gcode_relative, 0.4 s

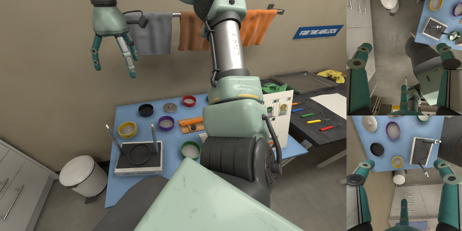R 458 -306 1217, 0 0 -100, -25 97 0, 138, tips 0 -77 147, 67 38 147, -67 38 147. L 477 68 1380, 0 0 -100, 0 -100 0, 142, tips 0 82 147, 71 -41 147, -71 -41 147. Base. Head -54 44. Camera 74 -69 1389, 42 -58 -70, -81 -59 0

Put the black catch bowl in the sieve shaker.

T1 G91 G1 X21.6 Y-28.4 Z-67.1 A0.0 B0.2 C5.2 S136.0
T1 M100 (thumb) 0.0 1.6 -0.1
T1 M100 (index) -2.4 -0.6 -0.3
T1 M100 (middle) 2.4 -0.6 -0.3
